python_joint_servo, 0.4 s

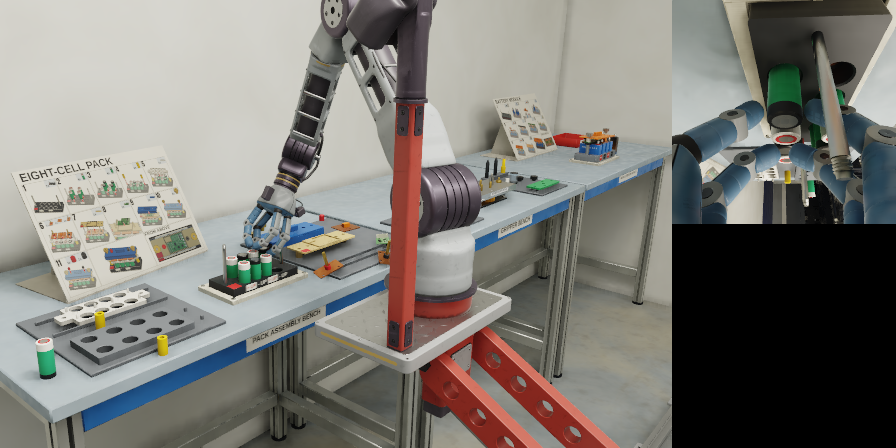R joints 14 34 119 48 48 127, 724 24 937, 0 56 -83, -100 0 0, 29, tips 18 -22 147, 18 23 147, -18 11 144, -18 -11 144. Torso joints 450. Base. Camera -374 989 1430, 64 -72 -29, -74 -67 1
arm.servo_j([0.249, 0.586, 2.083, 0.832, 0.830, 2.209])
arm.gripper.move(0.029)
arm.move_thumb(0.018, -0.022, 0.147)
arm.move_index(0.018, 0.023, 0.147)
arm.move_middle(-0.018, 0.011, 0.144)
arm.move_ring(-0.018, -0.011, 0.144)
torso.move(0.450)
base.move(0.000, 0.000, 0.000)

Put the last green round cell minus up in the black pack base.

arm.servo_j([0.249, 0.557, 2.081, 0.812, 0.851, 2.238])
arm.move_thumb(0.018, -0.022, 0.146)
arm.move_index(0.018, 0.022, 0.147)
arm.move_middle(-0.018, 0.022, 0.147)
arm.move_ring(-0.018, -0.022, 0.147)
